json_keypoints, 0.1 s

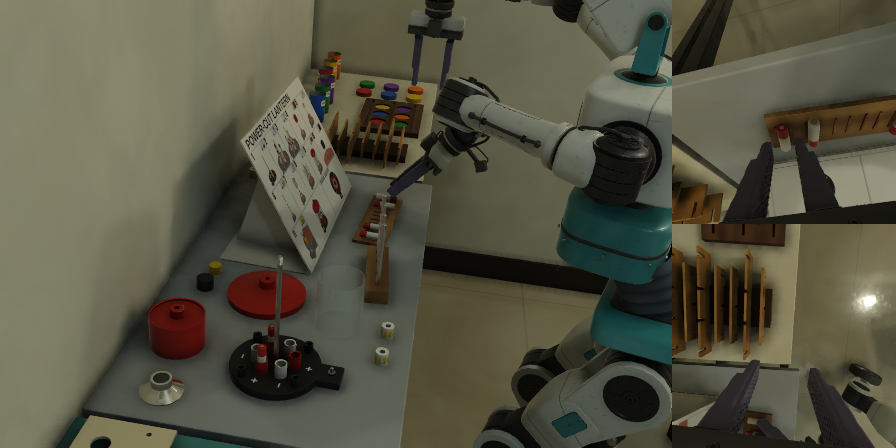R 590 -303 239, 0 0 -100, -96 -27 0, 58. L 551 -81 45, 62 17 -76, -26 97 0, 26. Base. Camera -83 1420 819, 41 -78 -48, -87 -50 7
{"right": {"points": [589.8, -303.3, 359.2, 627.8, -292.6, 239.3, 552.4, -313.5, 239.1]}, "left": {"points": [475.8, -100.5, 136.9, 544.5, -58.1, 45.1, 556.6, -103.0, 45.3]}, "base": [0.0, 0.0, 0.000]}

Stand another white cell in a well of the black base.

{"right": {"points": [590.1, -303.2, 359.1, 628.1, -292.4, 239.2, 552.6, -313.5, 239.0]}, "left": {"points": [476.3, -99.5, 124.5, 544.6, -57.1, 32.5, 556.7, -101.9, 32.5]}}
